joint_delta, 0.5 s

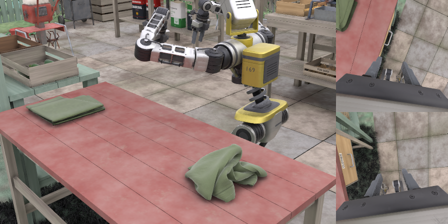R joints 103 45 -74 109 94 -103 65, 437 -169 1026, 25 3 -97, 1 -100 -2, 54. L joints 104 44 -75 108 93 -104 65, 439 171 1031, 26 1 -97, 1 -100 -1, 55. Torso joints 318. Base. Camera -990 1662 1609, 62 -68 -40, -75 -66 -3

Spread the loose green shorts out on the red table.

R499500500499499501499500 L499500499499499501499500 B354498514
